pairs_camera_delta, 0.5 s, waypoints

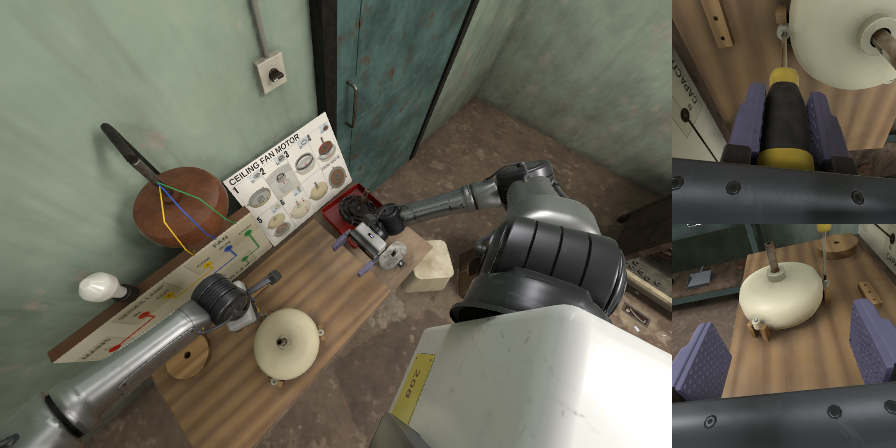R 35 99 700, -73 65 -21, -68 -66 32, 92. L -219 217 626, 0 44 90, 46 80 -39, 29. Base. Camera 1675, 0 -44 -90

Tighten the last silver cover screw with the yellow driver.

R: position x=+0 y=+0 z=+0 | L: position x=-1 y=+1 z=+3 rotation rx=+0.2 ry=+29.4 rz=+61.1 grip=-29 | base forward=+0 left=+0 turn_left=+0.0
